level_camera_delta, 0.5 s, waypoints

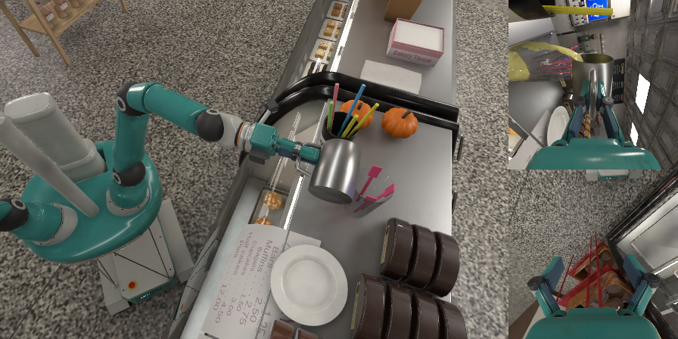R -581 843 -48, 0 100 0, 90 0 43, 96. L 136 517 351, 94 0 -33, -6 -98 -18, 8. Camera 1912, 2 85 52, 100 -3 0

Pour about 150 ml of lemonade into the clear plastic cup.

R500500500 L501498502488500503493
